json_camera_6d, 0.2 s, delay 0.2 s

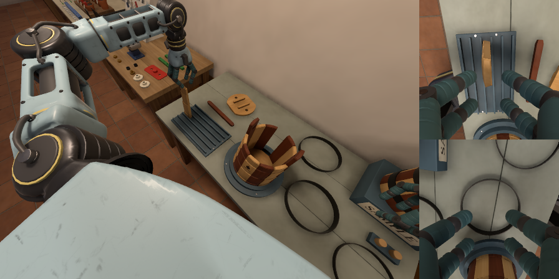R 455 175 346, 0 51 86, -63 66 -40, 35, tips 19 -26 131, 19 26 131, -19 26 131, -19 -26 131. L -109 -249 592, 0 51 86, 79 -53 31, 26, tips 19 21 131, 19 -21 131, -19 -21 131, -19 21 131. Base. Head 32 59. Camera 629, 0 -51 -86
{"right": {"position": [0.455, 0.175, 0.346], "rotation": [0.774, 0.546, -0.321, -0.633, 0.665, -0.396], "gripper": 0.035, "thumb": [0.019, -0.026, 0.131], "index": [0.019, 0.026, 0.131], "middle": [-0.019, 0.026, 0.131], "ring": [-0.019, -0.026, 0.131]}, "left": {"position": [-0.109, -0.249, 0.592], "rotation": [-0.615, -0.678, 0.403, 0.789, -0.529, 0.313], "gripper": 0.026, "thumb": [0.019, 0.021, 0.131], "index": [0.019, -0.021, 0.131], "middle": [-0.019, -0.021, 0.131], "ring": [-0.019, 0.021, 0.131]}, "base": [0.000, 0.000, 0.000], "head": [0.551, 1.035]}

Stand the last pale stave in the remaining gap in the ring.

{"right": {"position": [0.455, 0.175, 0.346], "rotation": [0.774, 0.546, -0.321, -0.633, 0.665, -0.395], "gripper": 0.036, "thumb": [0.019, -0.026, 0.131], "index": [0.019, 0.026, 0.131], "middle": [-0.019, 0.026, 0.131], "ring": [-0.019, -0.026, 0.131]}, "left": {"position": [-0.118, -0.253, 0.598], "rotation": [-0.661, -0.647, 0.381, 0.750, -0.570, 0.334], "gripper": 0.026, "thumb": [0.019, 0.021, 0.131], "index": [0.019, -0.022, 0.131], "middle": [-0.019, -0.021, 0.131], "ring": [-0.019, 0.021, 0.131]}, "base": [0.000, 0.000, 0.000], "head": [0.551, 1.035]}
